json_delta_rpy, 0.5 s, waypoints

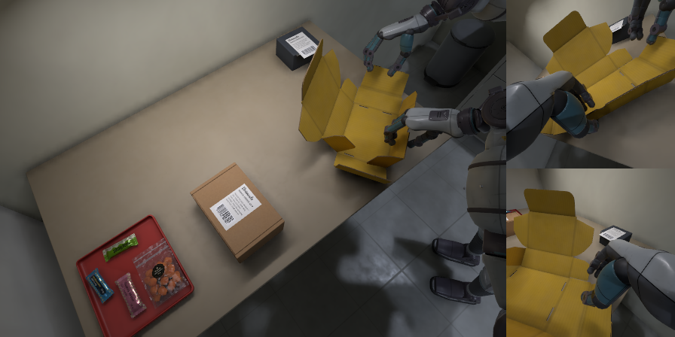R 719 -315 94, 3 48 -88, 99 -11 -2, 45, tips 22 25 153, 30 90 154, 6 91 155. L 618 -75 65, 9 -1 -100, -99 7 -9, 31, tips 21 -32 153, 30 -83 154, 5 -84 154. Base. Camera 867 478 776, 18 -42 -89, -95 -31 -4

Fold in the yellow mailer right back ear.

{"right": {"position": {"x": 9.7, "y": -4.7, "z": -1.7}, "rotation": {"roll": 0.5, "pitch": -0.1, "yaw": 0.2}, "thumb": {"thumb_x": -0.2, "thumb_y": -1.3, "thumb_z": 0.0}, "index": {"index_x": 0.0, "index_y": -0.7, "index_z": 0.0}, "middle": {"middle_x": 0.0, "middle_y": -0.1, "middle_z": 0.0}}, "left": {"position": {"x": 12.4, "y": 0.3, "z": 52.5}, "rotation": {"roll": -1.7, "pitch": 1.4, "yaw": -9.1}, "thumb": {"thumb_x": 0.0, "thumb_y": -0.1, "thumb_z": 0.0}, "index": {"index_x": 0.0, "index_y": 0.4, "index_z": 0.0}, "middle": {"middle_x": 0.0, "middle_y": 0.6, "middle_z": 0.0}}, "base": {"forward": 0.0, "left": -0.1, "turn_left": 0.0}}
